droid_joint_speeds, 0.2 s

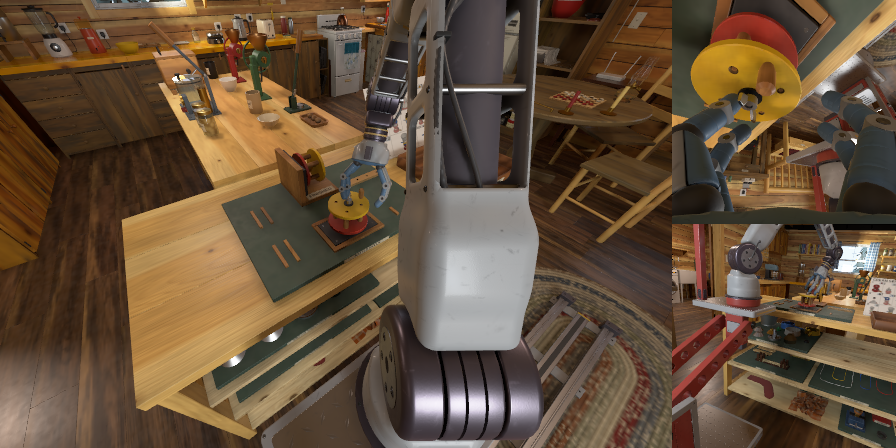R joints 34 32 103 10 71 106, 677 -216 968, -25 37 -89, -82 -57 0, 78, tips 18 -49 147, 18 45 147, -18 45 147, -18 -45 147. Torso joints 410. Base. Head -34 44. Camera 279 144 1385, 59 -40 -70, -56 -83 0

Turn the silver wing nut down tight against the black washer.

[0.10, -0.03, 0.05, -0.04, -0.01, -0.08, 0.40, 0.004, 0.003, -0.005, 0.000, 0.000, 0.000, 0.000, 0.000, 0.000, 0.000, 0.000, 0.000, 0.000, 0.000, 0.000, 0.00, 0.00, 0.00]
